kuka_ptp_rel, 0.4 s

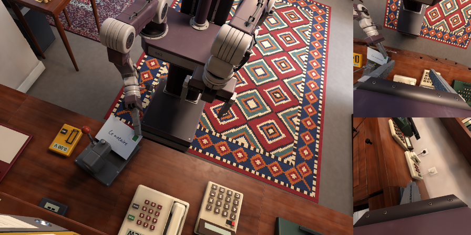R joints 2 66 133 148 92 -86, 503 -66 73, 83 50 -25, 33 -8 94, 2. L joints -9 24 59 0 96 9, 452 128 349, 0 0 -100, 0 100 0, 110. Torso joints 611. Camera 822 94 948, -45 -4 -89, -33 94 13

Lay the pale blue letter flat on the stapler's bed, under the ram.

R: PTP_REL {A1 2.00, A2 2.03, A3 -10.35, A4 -2.17, A5 -7.21, A6 4.14}
R: GRIP(0.1)
L: PTP_REL {A1 0.01, A2 -0.11, A3 0.14, A4 0.00, A5 -0.05, A6 -0.01}
